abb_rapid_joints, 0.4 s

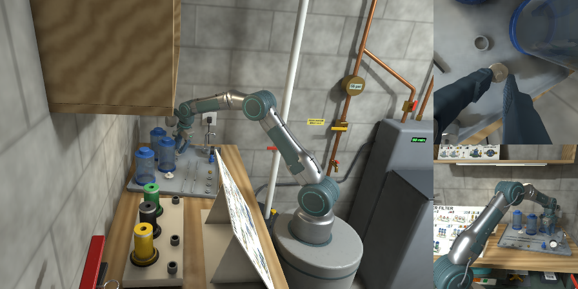R joints 13 41 71 -3 49 98, 752 -182 43, 31 -11 -94, 89 -32 33, 23. Torso joints 61. Base. Camera 51 1014 720, 34 -84 -42, -91 -40 7
MoveAbsJ [13.5,41.3,70.9,-2.6,48.6,97.6], vmax, fine, tool0;
g_MoveTo 23.3;
Set_torso [60.8];
Set_base [0.0,0.0,0.0];

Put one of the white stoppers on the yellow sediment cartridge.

MoveAbsJ [13.4,41.7,72.4,-2.7,46.6,97.7], vmax, fine, tool0;
Set_base [0.2,0.1,0.0];
